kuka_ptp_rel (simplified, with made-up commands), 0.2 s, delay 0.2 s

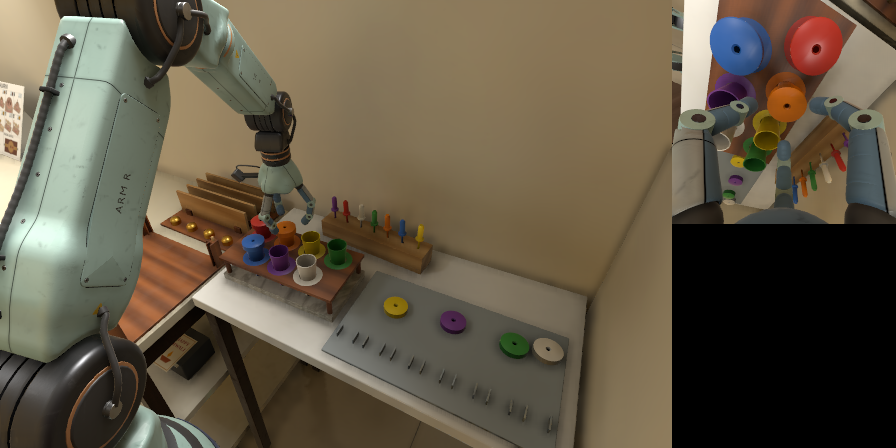R joints -26 29 97 -5 47 22, 454 222 142, 0 0 -100, 99 11 0, 65, tips 0 -41 146, 35 20 146, -35 20 146. Torso joints 275. Base. Camera 11 -340 644, 59 55 -60, 65 -76 -5

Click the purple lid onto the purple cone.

PTP_REL {A1 5.45, A2 -0.75, A3 1.10, A4 0.94, A5 -0.61, A6 -6.03}
GRIP(67.9)
